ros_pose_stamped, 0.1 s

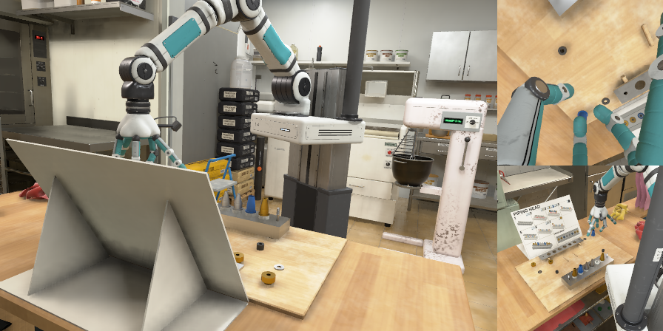R 642 166 157, -1 0 -100, 83 56 -1, 36, tips 0 -26 147, 112 -36 129, 15 21 147, -15 21 146, -112 -36 130. Base. Camera 830 1071 361, -48 -85 -19, -87 48 6
pose: {position: {x: 0.6416, y: 0.1657, z: 0.1568}, orientation: {x: -0.467, y: -0.884, z: 0.000, w: 0.006}}
gripper: {position: 0.0362}
thumb: {thumb_x: 0.0000, thumb_y: -0.0259, thumb_z: 0.1468}
index: {index_x: 0.1125, index_y: -0.0364, index_z: 0.1294}
middle: {middle_x: 0.0155, middle_y: 0.0213, middle_z: 0.1466}
ring: {ring_x: -0.0155, ring_y: 0.0210, ring_z: 0.1465}
little: {little_x: -0.1116, little_y: -0.0365, little_z: 0.1302}
base: {forward: 0.0000, left: 0.0000, turn_left: 0.000}

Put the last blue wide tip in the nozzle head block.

pose: {position: {x: 0.6898, y: 0.1674, z: 0.1437}, orientation: {x: -0.467, y: -0.884, z: -0.001, w: 0.003}}
gripper: {position: 0.0368}
thumb: {thumb_x: 0.0000, thumb_y: -0.0266, thumb_z: 0.1472}
index: {index_x: 0.1127, index_y: -0.0364, index_z: 0.1292}
middle: {middle_x: 0.0154, middle_y: 0.0215, middle_z: 0.1468}
ring: {ring_x: -0.0157, ring_y: 0.0217, ring_z: 0.1467}
little: {little_x: -0.1125, little_y: -0.0365, little_z: 0.1293}
base: {forward: -0.0002, left: 0.0000, turn_left: 0.000}
